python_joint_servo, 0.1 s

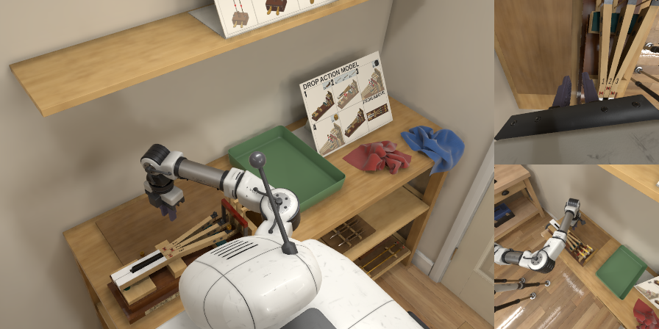R joints 62 105 -91 92 -77 90 104, 762 -151 1023, 0 -5 -100, -96 -28 1, 22. Torso joints 670. Base. Camera -117 219 2093, 59 -44 -68, -59 -81 1
arm.servo_j([1.085, 1.841, -1.587, 1.611, -1.342, 1.569, 1.810])
arm.gripper.move(0.022)
torso.move(0.670)
base.move(0.000, 0.000, 0.000)

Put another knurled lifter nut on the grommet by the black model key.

arm.servo_j([1.028, 1.810, -1.605, 1.595, -1.376, 1.550, 1.674])
